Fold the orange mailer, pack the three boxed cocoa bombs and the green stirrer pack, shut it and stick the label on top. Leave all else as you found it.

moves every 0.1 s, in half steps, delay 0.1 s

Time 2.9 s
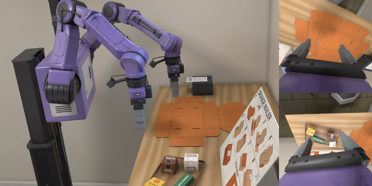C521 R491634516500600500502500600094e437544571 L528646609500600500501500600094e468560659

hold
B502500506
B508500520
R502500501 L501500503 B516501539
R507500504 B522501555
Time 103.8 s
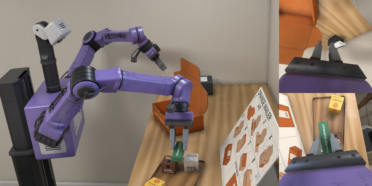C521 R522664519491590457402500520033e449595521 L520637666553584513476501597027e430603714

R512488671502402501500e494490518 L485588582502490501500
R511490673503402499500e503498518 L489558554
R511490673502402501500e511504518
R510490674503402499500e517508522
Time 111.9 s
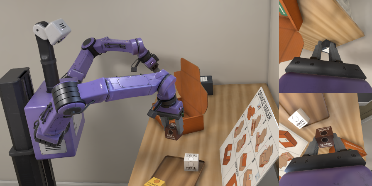C521 R523660552515597518422500562049e441596508 L518651680552584516471500596027e425614724

R548484660501556498500e550468645
R548486660501556498500e547484650
R548486660501556498500
R549494658501556498500
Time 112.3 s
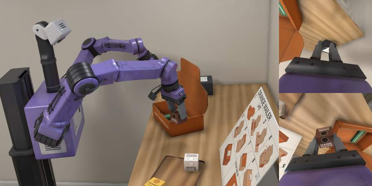C521 R531657578520597512446500584049e449592533 L518651680552584516471500596027e425614724

R547522645501546498500
R544556627501534498500
R536596586
R525618545
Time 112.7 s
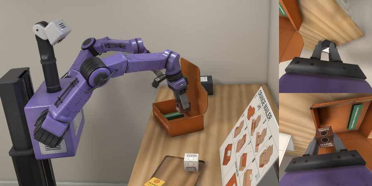C521 R538661602522597507469501595049e457600555 L518651680552584516471500596027e425614724

R515614513
R507594500501502498500
R504562498
R502536497501502498511
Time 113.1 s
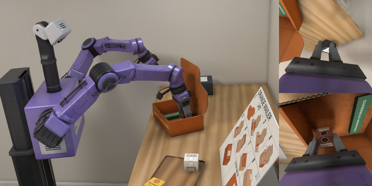C521 R540677606523597507471500596049e460604557 L518651680552584516471500596027e425614724

R501516498
hold
hold
hold
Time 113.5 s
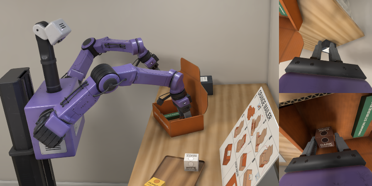C521 R541682606523597507471500596060e461605557 L518651680552584516471500596027e425614724

hold
R497458498
R494418494e486476485
R488384472
R482384443499504502503
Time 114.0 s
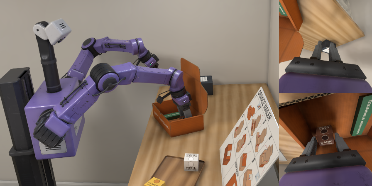C521 R540674605524597507471500596060e458602555 L518651680552584516471500596027e425614724

R483412402500514507500
R484444368499522513500
R488474345500530516500
R488486338499532518500
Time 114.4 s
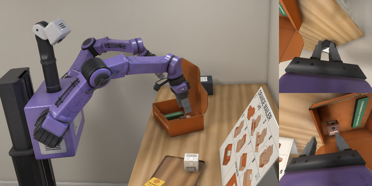C521 R538660589520598506479499598063e453595544 L518651680552584516471500596027e425614724

R487492335498534515500e483488421
R487492335497534517503
R487492335500534516500
R490494334499534518500
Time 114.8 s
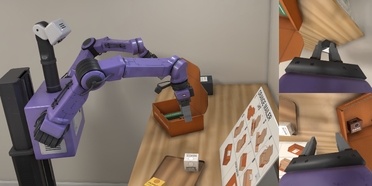C521 R536658563512599502498498600066e451593532 L518651680552584516471500596027e425614724

R489494336500534516500
R488500341498532515500
R489516355497526512500
R491536377498520511500
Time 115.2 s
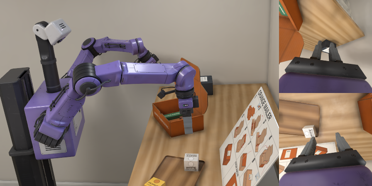C521 R534658539505600501515498599066e450594524 L518651680552584516471500596027e425614724

R494554418e506522462
R497560457e507518472
R498546487
hold
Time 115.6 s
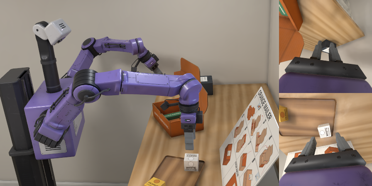C521 R533666523500600501523499597066e451598517 L518651679552584516471500596027e425614724

hold
hold
hold
R503534499
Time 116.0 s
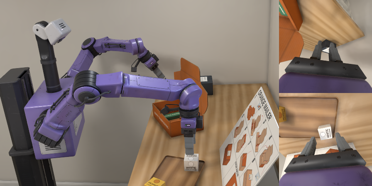C521 R533668523500600500523500597066e451598517 L518651680552584516471500596027e425614724

R503566499500498500496
R503586499
R501578498500498500497
R500550500
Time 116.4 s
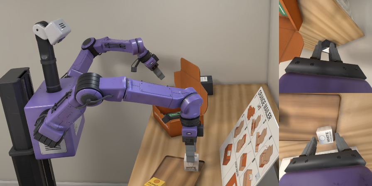C521 R534679522500600500522500597059e453601517 L518651680552584516471500596027e425614724

R499524502
hold
R500502500500500500496
hold
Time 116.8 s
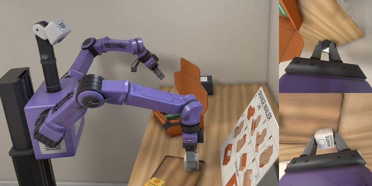C521 R534682523500600500522500597055e454602516 L518651680552584516471500596027e425614724

R501502498500500500496
hold
R500500500500500500496
hold
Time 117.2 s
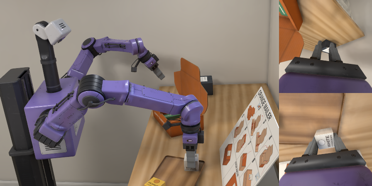C521 R534683523500600500522500597049e454602516 L518651680552584516471500596027e425614724

R500500500500500500496
hold
R500500500500500500496
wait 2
R500464500500500500505
R499426506500498500500
R497394537500494500500
R491388576500490500500e479466532
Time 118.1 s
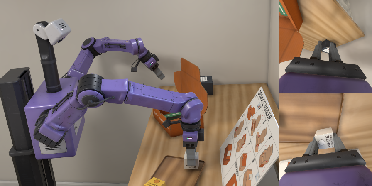C521 R534676523500600500522500598049e452599518 L518651680552584516471500596027e425614724

R488412620500480500500e486470548
R485440649500472500500e495476557
R484466667500466500500e503482567
R484476671500464500500e509488572
